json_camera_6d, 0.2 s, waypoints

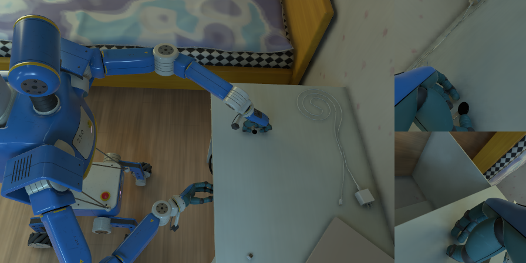R 63 241 1240, 100 3 5, -2 -63 78, 14, tips 15 33 124, 24 62 125, 6 61 125. L 232 1 1299, -5 52 85, -100 -3 -4, 18, tips 17 -24 106, 17 -70 107, 6 -43 74. Base. Camera 1231, 6 -52 -85
{"right": {"position": [0.063, 0.241, 1.240], "rotation": [-0.056, 0.778, 0.626, -0.021, -0.627, 0.779], "gripper": 0.014, "thumb": [0.015, 0.033, 0.124], "index": [0.024, 0.062, 0.125], "middle": [0.006, 0.061, 0.125]}, "left": {"position": [0.232, 0.001, 1.299], "rotation": [-0.002, 0.855, -0.518, -0.999, -0.027, -0.041], "gripper": 0.018, "thumb": [0.017, -0.024, 0.106], "index": [0.017, -0.070, 0.107], "middle": [0.006, -0.043, 0.074]}, "base": [0.000, 0.000, 0.000]}

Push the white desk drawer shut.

{"right": {"position": [0.071, 0.243, 1.239], "rotation": [-0.053, 0.780, 0.623, -0.021, -0.625, 0.781], "gripper": 0.022, "thumb": [0.014, 0.025, 0.126], "index": [0.024, 0.061, 0.125], "middle": [0.006, 0.062, 0.125]}, "left": {"position": [0.233, 0.002, 1.301], "rotation": [-0.002, 0.856, -0.517, -0.999, -0.029, -0.044], "gripper": 0.018, "thumb": [0.018, -0.024, 0.106], "index": [0.017, -0.069, 0.108], "middle": [0.006, -0.043, 0.073]}, "base": [0.000, 0.000, 0.000]}
